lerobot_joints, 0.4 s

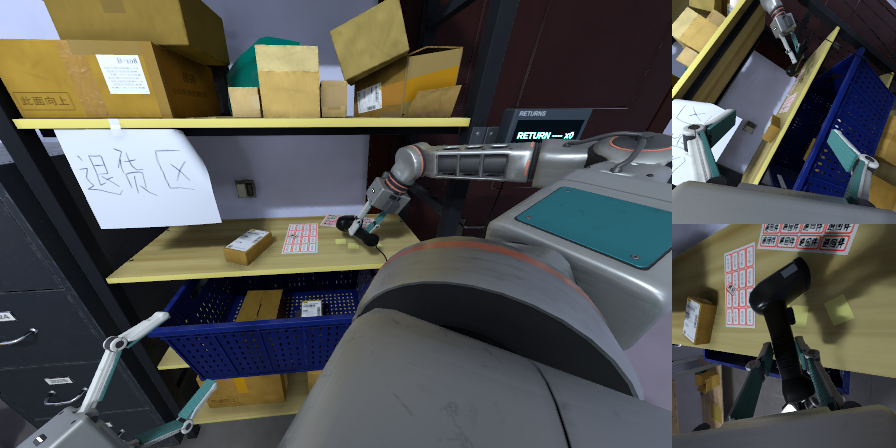R joints 61 131 -64 117 -80 63 16, 329 -666 95, 50 3 -86, -63 -67 -39, 39. L joints 50 24 -73 117 -131 17 -72, 424 -174 76, 14 -99 -1, -34 -4 -94, 144. Torso joints 286. Camera 93 -80 433, 43 -78 -45, -88 -48 0
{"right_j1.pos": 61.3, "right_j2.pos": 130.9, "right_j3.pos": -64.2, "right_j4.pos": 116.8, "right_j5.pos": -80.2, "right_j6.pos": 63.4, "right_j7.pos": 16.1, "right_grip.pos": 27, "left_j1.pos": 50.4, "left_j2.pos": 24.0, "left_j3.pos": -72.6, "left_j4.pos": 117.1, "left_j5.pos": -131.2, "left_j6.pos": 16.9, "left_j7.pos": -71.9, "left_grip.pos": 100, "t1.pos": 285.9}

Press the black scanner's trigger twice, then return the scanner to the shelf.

{"right_j1.pos": 52.5, "right_j2.pos": 133.0, "right_j3.pos": -65.6, "right_j4.pos": 118.5, "right_j5.pos": -99.9, "right_j6.pos": 54.1, "right_j7.pos": 28.5, "right_grip.pos": 21, "left_j1.pos": 50.4, "left_j2.pos": 24.0, "left_j3.pos": -72.6, "left_j4.pos": 117.1, "left_j5.pos": -131.2, "left_j6.pos": 16.9, "left_j7.pos": -71.9, "left_grip.pos": 100, "t1.pos": 286.6}
